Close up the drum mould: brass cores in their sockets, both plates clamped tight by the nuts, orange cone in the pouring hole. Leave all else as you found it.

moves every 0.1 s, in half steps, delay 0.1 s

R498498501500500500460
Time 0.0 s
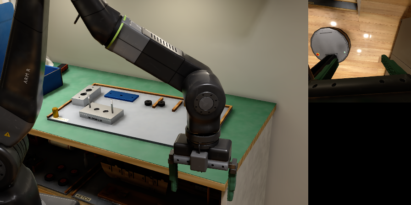C526 R517644430500600500595500469110e450523445

R497500510500500500460
R500500523500500500460
R500500546500498500460
R499500568500494500460
R500502588500488500467
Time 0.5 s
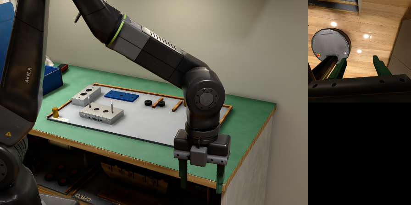C526 R517644437499600500596501470056e450523447

R499502601500480500500
R500502608502476499500
R499502611502472499500
R501502610502472499500
R501502610500472500500
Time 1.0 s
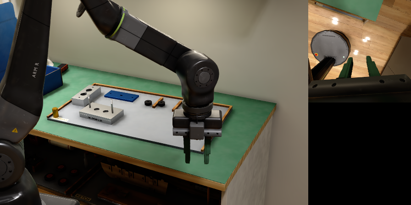C526 R518645462500600500599500488033e449524457

R501502610500472500500
R498502610503470500500
R500502608503470500500
R501502610502472499500
R501502610500472500500
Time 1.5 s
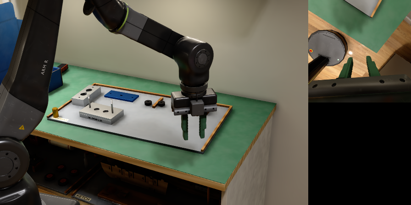C526 R518646491500600500599500515033e450527470

R500500608500470500500
R500502608502472499500
R500502608502472499500
R500500608503472500500
R500500608501470502500
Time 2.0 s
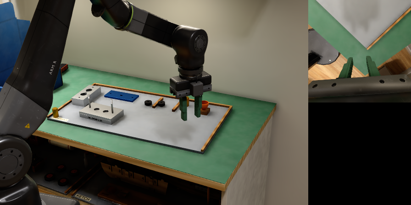C526 R519647524500600499591500542033e452534484

R500502608500470500500
R500502608502472499500
R499502607502472499500
R499500607502472499500
R500502608502472499500
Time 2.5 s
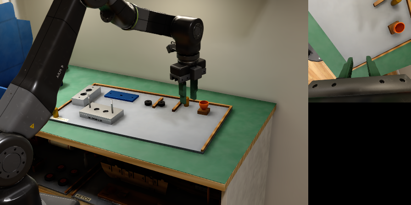C526 R519648553500600499576501565033e455544500

R500502608502472499500
R500502608500472500500
R500500608501472502500
R499502607503474500500
R501502603502478499500
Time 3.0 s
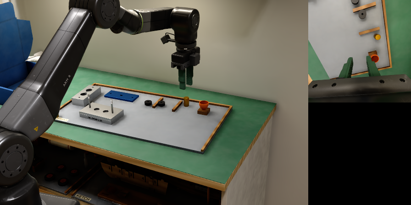C526 R519648582499600499557501582033e457562517

R501512587502486499500
R500530563502494499500
R498534534502498499500
R498528514
R498516501
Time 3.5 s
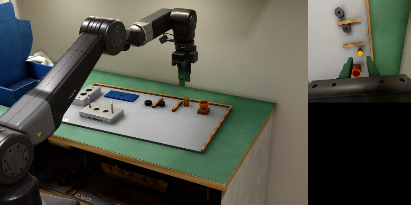C526 R519655600500600500549500587033e458584530

hold
hold
R499498498
hold
R499502498
R500508497
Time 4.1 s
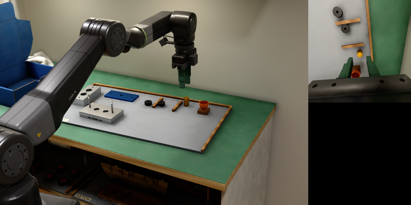C526 R519656600500600500549500587033e458586530

R502520496
R504532495
R504540495
R502544496
R500542497
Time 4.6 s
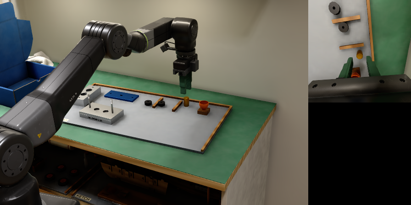C526 R520663599500600500549500587033e459588531

R499536498
R499526498
R497518500
R497510500
hold
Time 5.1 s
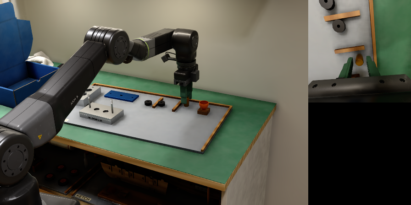C526 R521672599500600500549500587033e460592532

R498498497
hold
R499498498500500500480
R499498498
hold
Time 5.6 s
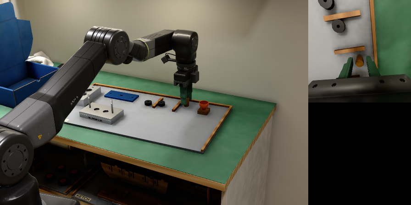C526 R521673599500600500549500587033e460592532

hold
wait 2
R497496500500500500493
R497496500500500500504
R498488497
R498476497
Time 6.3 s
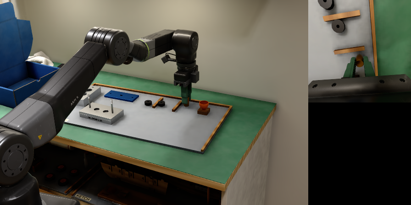C526 R521673599500600500549500587019e460593532

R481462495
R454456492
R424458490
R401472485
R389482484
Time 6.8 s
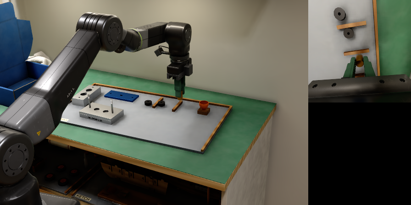C526 R512665598500600500549500587019e455579530

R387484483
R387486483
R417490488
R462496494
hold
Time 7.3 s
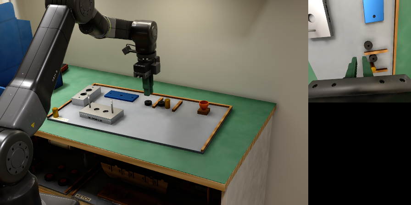C526 R485661594501600500549500587013e439560525

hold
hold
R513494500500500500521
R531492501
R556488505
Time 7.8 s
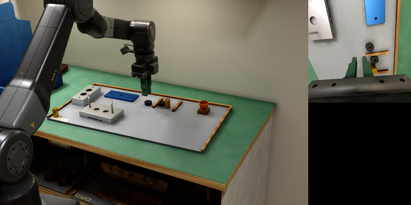C526 R485661594500600500549500587013e439560525

R573486507
R570500507
R556518505
R532528503
R512524499
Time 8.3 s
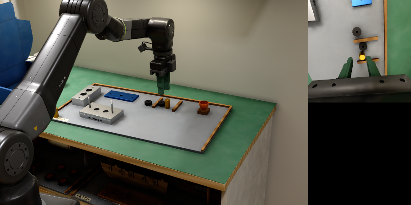C526 R501661596500600500549500587034e448569527

R499514498
hold
hold
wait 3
R498496497
hold
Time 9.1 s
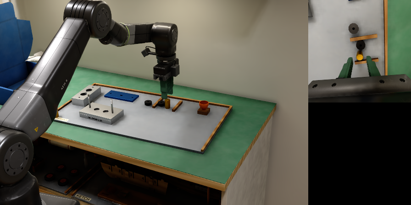C526 R503665596500600500549500587034e450571528

hold
hold
R500506500
R500516500
R499528498
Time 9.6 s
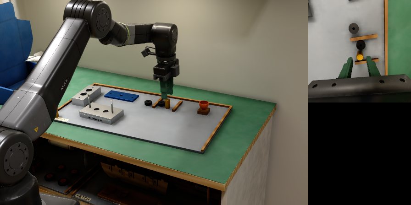C526 R503665596500600500549500587034e450571528

R497532500
R497528500
R499518498
hold
hold
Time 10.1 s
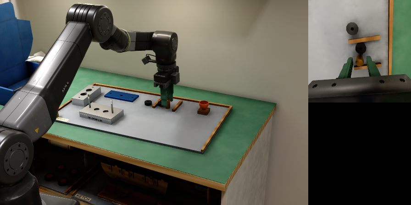C526 R503672596500600500549500587034e450575530

hold
R497498500500500500480
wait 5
R499498498500500500493
R499498498500500500504
hold
hold
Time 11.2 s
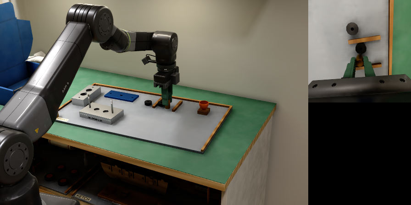C526 R503672596500600500549500587019e450575530

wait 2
R499486498
R493472498
R476456495
R454452492
R424462490
R403476486
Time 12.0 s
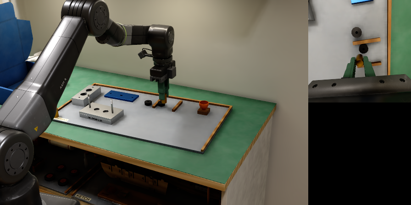C526 R498665596500600500549500587019e447568528

R393484486
R393486486
R395488485
R395486485
R394486483
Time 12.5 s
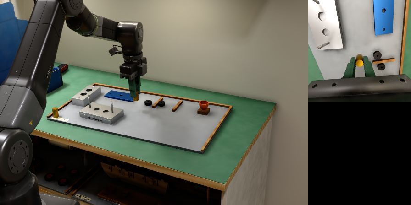C526 R472661592500600500549500587019e432554523

R395486485
R398488485
R406492486
R429512489
R454530492
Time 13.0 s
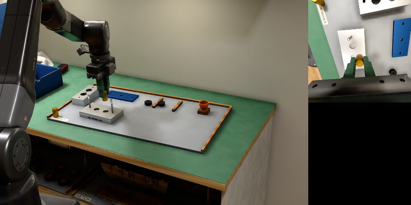C526 R444658588501600500549500587019e417545518

R478534494501502502500
R492526496
R500512497
hold
hold
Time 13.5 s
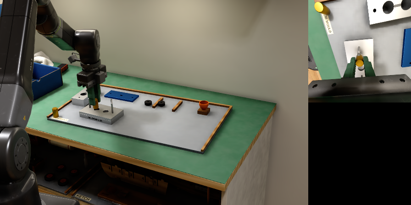C526 R438665587500600500550500587019e414546520

hold
hold
hold
R502498499
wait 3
R500500497
R500504497
R503506498
R502506499
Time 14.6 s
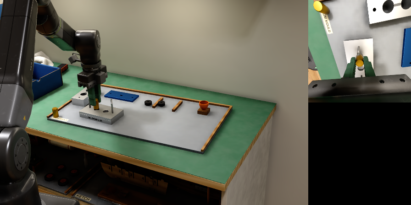C526 R438665587500600500550500587019e415547520

R500508497
R499508498
R500508497
R500506497
hold
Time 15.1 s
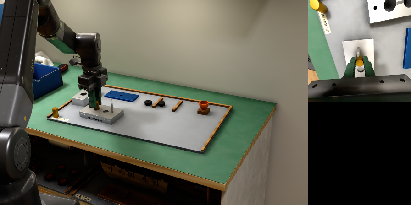C526 R439668587500600500550500587019e415548521

hold
R499500498500500500514
hold
hold
hold
hold
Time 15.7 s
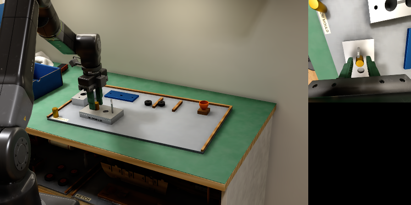C526 R439669587500600500550500587033e415548522

hold
R502486499
R500470497
R493446498
R483430498
R453434498500498500500
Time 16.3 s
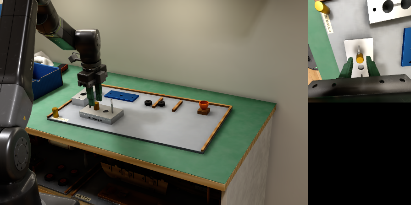C526 R438663587500600500550500587033e414545519

R423454498
R400484498
R395506497
R395518497
R403522498
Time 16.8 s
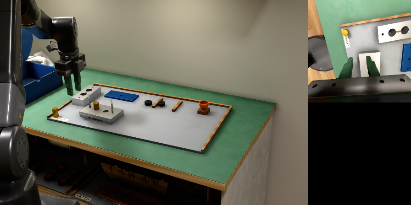C526 R418654587500600500549500587033e404540513

R426532499
R453540498
R479538499
R495526496
R500512497
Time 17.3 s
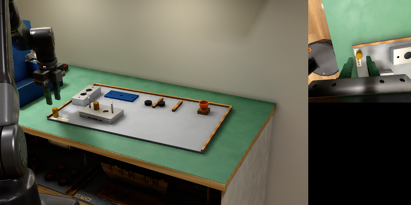C526 R401662587500600500549500587033e395543517

hold
hold
R502508496
R502518496
R503528498
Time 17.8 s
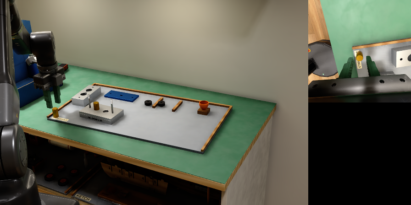C526 R401666587500600500549500587033e395544518

R503530498
R502526496
R500518497
hold
hold
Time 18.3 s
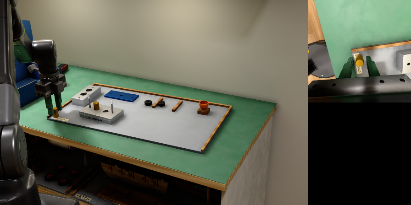C526 R401673587500600500549500587033e394548521

hold
R502498499500500500481
hold
hold
hold
hold
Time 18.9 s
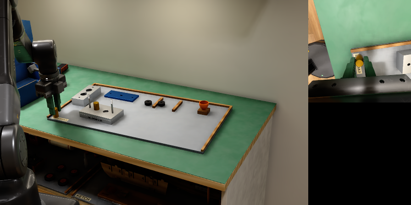C526 R401673587500600500549500587019e394548521

hold
hold
R500498497500500500493
R500498497500500500504
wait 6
R500486497
R503470498
R510448497
R525434496
R552436493
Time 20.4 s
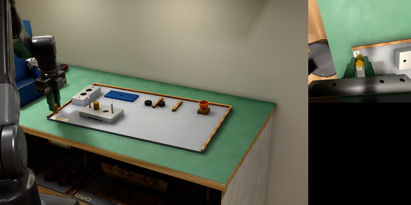C526 R401669587500600500549500587019e395545519

R578448490
R596466490
R603482487
R606490487
R604492488
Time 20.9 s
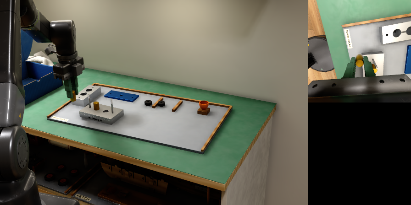C526 R422656585500600500549500587019e406540513

R599502487
R590514489
R562532493
R534546494
R510542497
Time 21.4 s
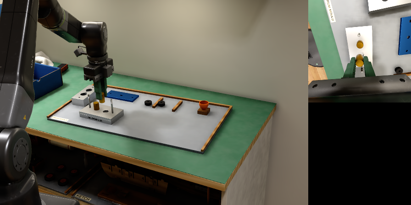C526 R446659583499600500549500587019e418542515

R503526498
R499510498
hold
hold
hold
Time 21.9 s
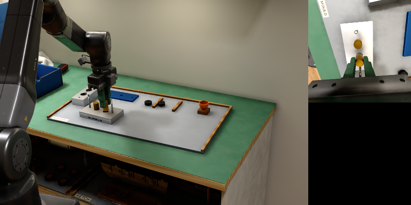C526 R448665582500600500549500587019e419545518

R500500497
R499504498
R499506498
R499506498
R500506497
R500508497
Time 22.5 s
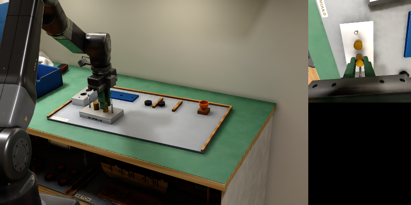C526 R448667582500600500549500587019e419546519

R499506498
R499504498
R499502498
hold
R502500499
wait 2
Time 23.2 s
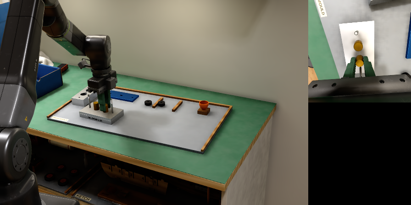C526 R447669582500600500549500587019e420547520

R499500498500502500514
hold
hold
hold
hold
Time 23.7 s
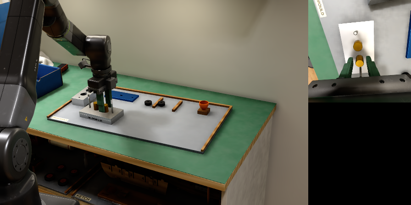C526 R447669582500600500550500587033e420547520

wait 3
R500486497
R499472498500500500535
R498450504500504500500
R494436512500514500500
R481442532500538500500
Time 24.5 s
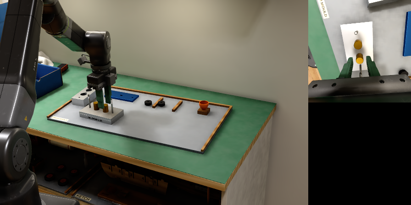C526 R447663583500600500551500586033e419545517

R467458553500560500500
R460482566500572500500
R458494570500574500500
R459500572500572500500
R459500572500572500500
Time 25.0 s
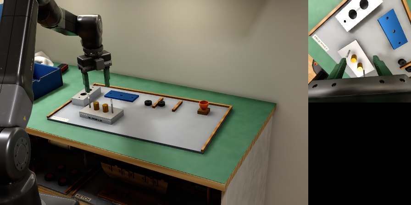C526 R439654597500600500587500549068e414548521

R458500570501574502500
R458502570503574500500
R461510565502570499500
R467524558500564500500
R476538541501550502500
